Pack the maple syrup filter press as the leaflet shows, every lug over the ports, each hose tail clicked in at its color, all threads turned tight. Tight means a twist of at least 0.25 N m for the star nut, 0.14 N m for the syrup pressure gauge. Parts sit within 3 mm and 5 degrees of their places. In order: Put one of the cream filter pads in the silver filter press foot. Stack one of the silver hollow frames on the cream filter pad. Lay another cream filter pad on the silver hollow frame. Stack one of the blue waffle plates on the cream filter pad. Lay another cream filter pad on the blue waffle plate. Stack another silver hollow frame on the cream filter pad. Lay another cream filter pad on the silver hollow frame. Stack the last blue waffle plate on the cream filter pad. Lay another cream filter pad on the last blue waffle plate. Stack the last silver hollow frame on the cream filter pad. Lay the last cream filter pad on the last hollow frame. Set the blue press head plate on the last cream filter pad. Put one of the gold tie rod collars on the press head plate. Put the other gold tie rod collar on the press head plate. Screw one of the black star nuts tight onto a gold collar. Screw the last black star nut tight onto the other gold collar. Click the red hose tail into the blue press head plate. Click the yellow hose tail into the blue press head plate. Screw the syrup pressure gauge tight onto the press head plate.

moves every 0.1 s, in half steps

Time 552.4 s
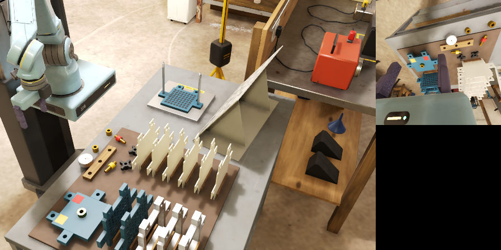C542 R400680463500600500540500591072e381594535

R500500500500500500470
R507504503503506498500
R515510509510514494500
R528516518518524491500
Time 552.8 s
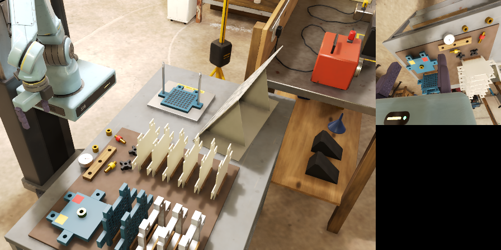C542 R402681464504600505547494588071e381595534

R541520524523534488500
R546522525527538486500
R546524525528540485500
R546522525528542485500
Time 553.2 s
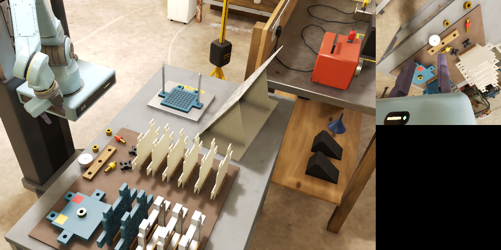C542 R413686470518596522569472567042e383597528

R545520524528540485500
R547518523528538485500
R548518520530540484500
R547514518530540484500
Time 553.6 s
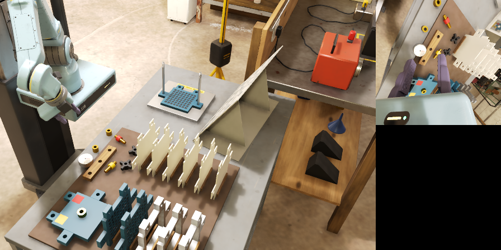C542 R423690475537586534580451535042e383600523

R544512515531538485500
R546512514531538485500
R545512512531538485500
R544508510531538485500
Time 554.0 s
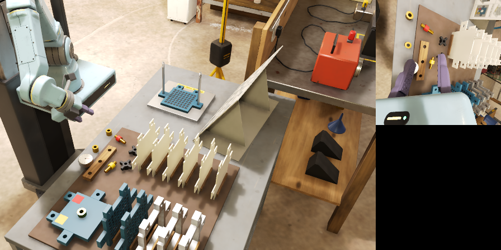C542 R433693478557572540579439498042e384603518

R541508510531538485500
R540508508530540484500
R538506507530538484500
R535506507533538484500
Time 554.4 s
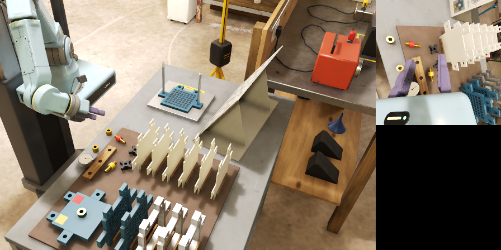C542 R442694480576555535565435461042e384605514

R534504505531538485500
R533504503531538485500
R532504502531538485500
R531504500531538485500
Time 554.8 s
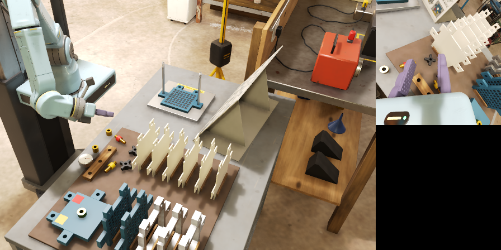C542 R450695480590539522542443429042e385607511

R532504502532538487500
R534506502530538488500e509506492
R536508501530540488500
R533508500530540488500
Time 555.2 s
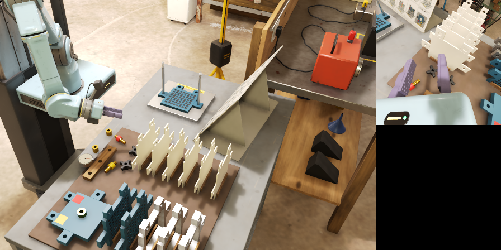C542 R457697480596527502513460409042e388609509

R536508501530540488500
R536508501529540489500
R536508501530540488500
R536510501530538488500
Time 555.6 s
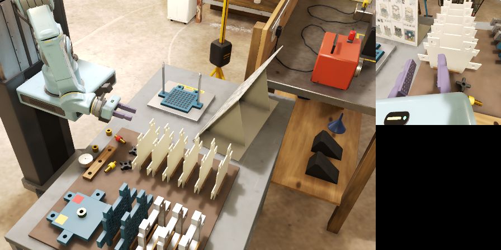C542 R465698481595521478481483403042e395610509

R533512500527538490500
R527510502524532492500
R520504502516522495500
R510502501508512497500
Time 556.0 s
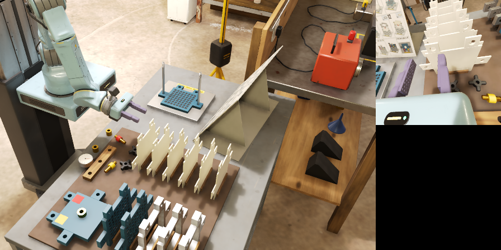C542 R470700481590521462461499408042e403611510

hold
hold
R502500496500500500500
R513506490
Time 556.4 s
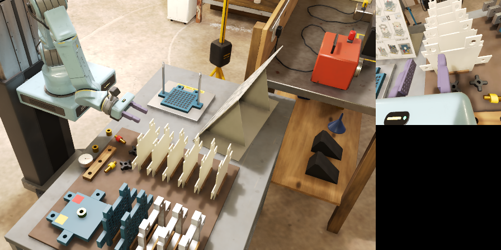C542 R471701480590521461460500408042e404611510

R524514485
R528516485500502500500e514520482
R528510485
R523506488
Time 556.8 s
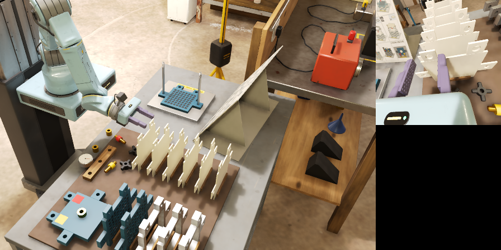C542 R477703477589521460459500409042e407615507

R520504490
R511502495
hold
hold
hold
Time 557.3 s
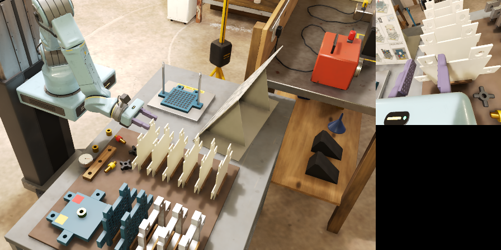C542 R479704476589521460459500409042e408616507

R500500500500500500460
R500500500500500500460
R500500500500500500460
R500500500500500500466
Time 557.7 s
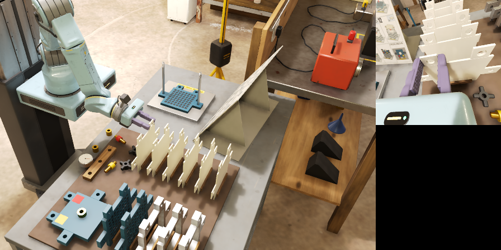C542 R479704476589521460459500409027e408616507

hold
hold
R500496500
R500476500
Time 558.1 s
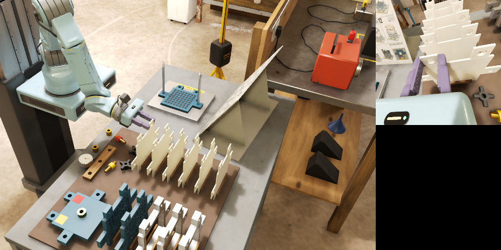C542 R479703476589521460459500409027e408616507

R498454501500498500500
R500438507498496504500
R504432514496490509500
R507418531493482516500
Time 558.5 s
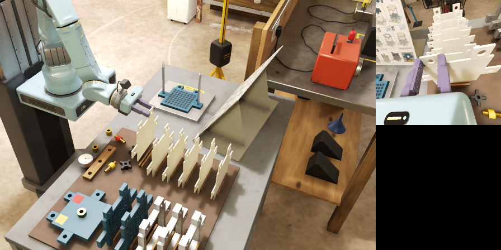C542 R480689479591524465465496406027e403606518

R509404544491474524500
R512410556490468530500
R514428564490468532500e455460582
R515450566489468531500
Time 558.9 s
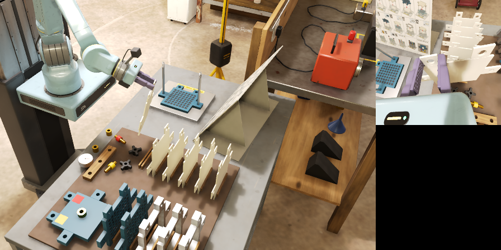C542 R483671492589542484490483402027e394594538

R512466565487470529500
R515482566487472529500
R515492569489472531500
R516496570489470531500
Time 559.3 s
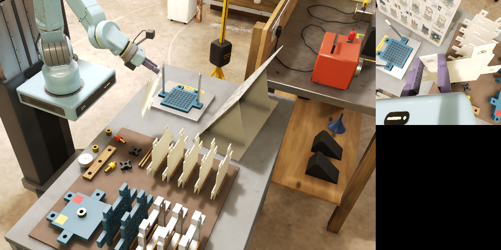C542 R485667507579561498517474405027e391591549

R516500570487472529500
R515504573487472529500
R516506575487474529500
R518508578487474532500
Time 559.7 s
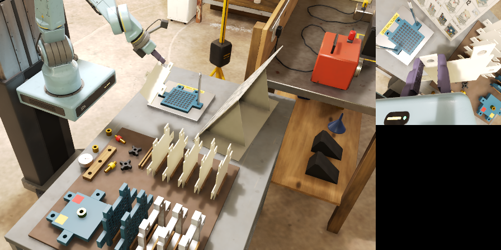C542 R489668523563577506542472414027e393590555

R520510582486476530500
R519514580485478528500
R520516577485478528500
R522516573485480526500
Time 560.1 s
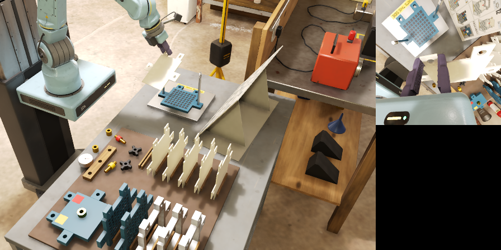C542 R494671541544590505562474426027e398591557

R524522577484480527500
R528526594481476533500
R534530604478474537500
R537534604478476537500
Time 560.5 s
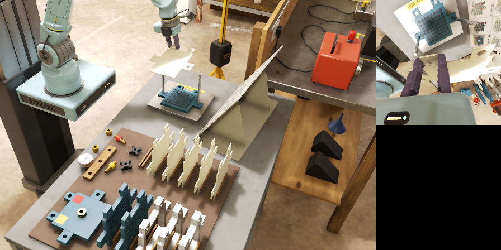C542 R500677562519598497580482443027e412594559

R536534600478476537500
R536534595478476537500
R531530584482480532500
R523524563486484523500
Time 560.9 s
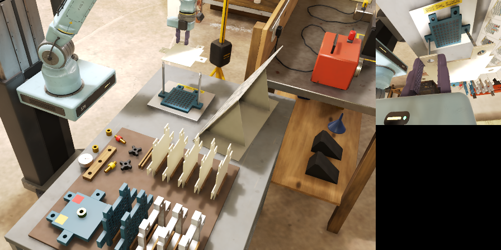C542 R507684582495599483591497458027e434604567

R513514536492490514500e542530519
R507506515e518514503
Re503504498
hold
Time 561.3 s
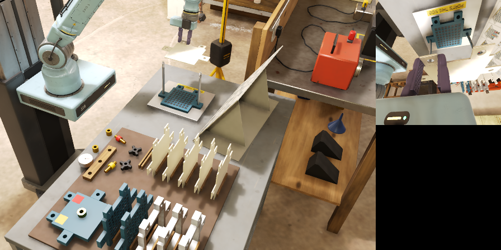C542 R509685585492598481592500461027e440608569

hold
R499500498 B500496500
B500484500
B500469500
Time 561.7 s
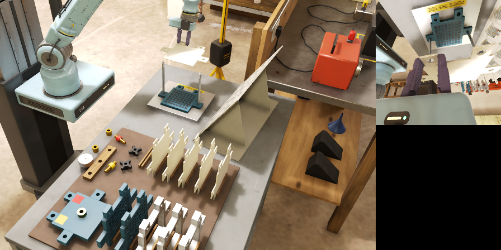C542 R507685581492598481592500461027e439608567

B500457500
B500454500
B500458500
B501471500
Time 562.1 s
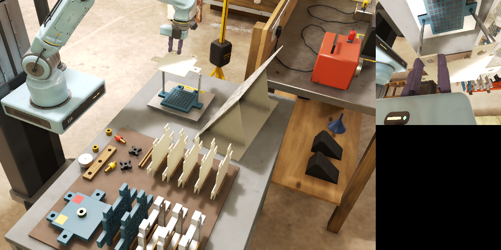C542 R499685563492598481592500461027e431608549

B501487500
hold
hold
hold
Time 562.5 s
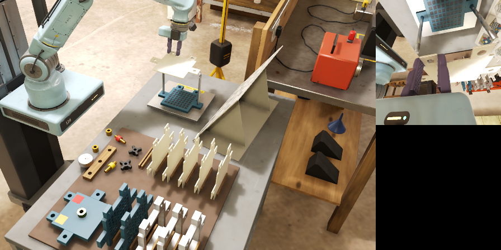C542 R499685562492598481592500461027e430608546

hold
hold
R510508520
R522518538500502500500
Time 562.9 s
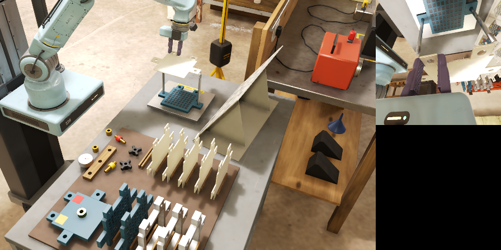C542 R500686565492598481592500461027e431609547

R526524550497504499500
R525524548
R520526539499502498500
R514526527
